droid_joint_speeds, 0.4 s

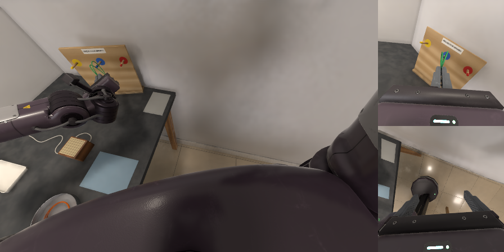R joints 161 -17 144 79 -80 115 69, 407 -346 1267, 0 0 -100, 0 -100 0, 110. L joints 104 59 -118 126 -20 -79 146, 591 236 1000, 94 28 -17, 32 -88 34, 2. Torso joints 635. Base. Camera 121 -13 1330, 49 -11 -86, -22 -98 0

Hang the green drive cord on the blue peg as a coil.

[0.00, 0.00, 0.00, 0.00, 0.00, 0.00, 0.00, 0.00, -0.02, -0.25, -0.18, -0.12, 0.26, -0.36, -0.18, 1.00, 0.001, 0.000, 0.000, 0.000]
